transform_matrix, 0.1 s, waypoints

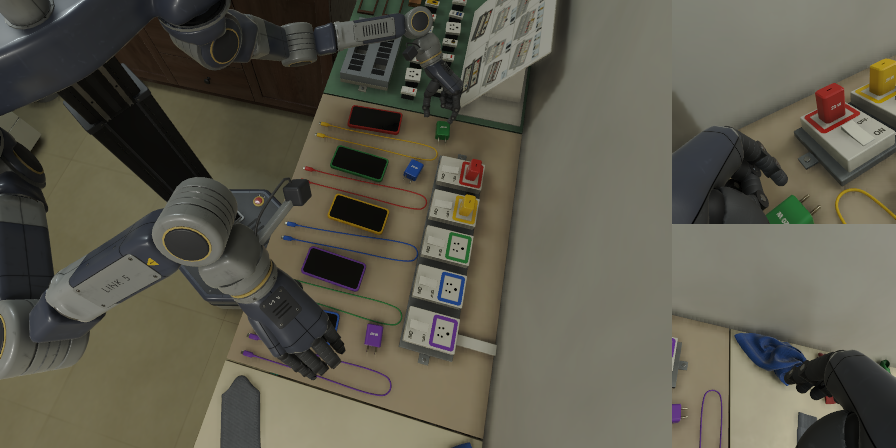R 592 1 379, 0 0 -100, 100 0 0, 96, tips 15 -12 123, 21 106 124, 4 106 125, -13 107 122, -28 104 102. L 390 622 76, 26 -36 -90, -94 -32 -14, 32, tips 15 -15 124, 15 -79 125, 6 -43 74, -10 -40 66, -21 -39 59. Base. Camera 679 1 920, -28 22 -93, 69 72 -4
right matrix: 0.000 1.000 -0.002 0.592 1.000 0.000 -0.002 0.001 -0.002 -0.002 -1.000 0.379; gripper: 0.096; thumb: 0.015 -0.012 0.123; index: 0.021 0.106 0.124; middle: 0.004 0.106 0.125; ring: -0.013 0.107 0.122; little: -0.028 0.104 0.102
left matrix: 0.240 -0.935 0.259 0.390 -0.874 -0.324 -0.362 0.622 0.422 -0.140 -0.896 0.076; gripper: 0.032; thumb: 0.015 -0.015 0.124; index: 0.015 -0.079 0.125; middle: 0.006 -0.043 0.074; ring: -0.010 -0.040 0.066; little: -0.021 -0.039 0.059
base: 0.000 0.000 0.000

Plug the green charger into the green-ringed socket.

right matrix: 0.000 1.000 -0.001 0.592 1.000 0.000 -0.001 0.000 -0.001 -0.001 -1.000 0.379
left matrix: 0.334 -0.854 0.399 0.373 -0.765 -0.493 -0.415 0.639 0.551 -0.167 -0.818 0.067; gripper: 0.031; thumb: 0.015 -0.014 0.124
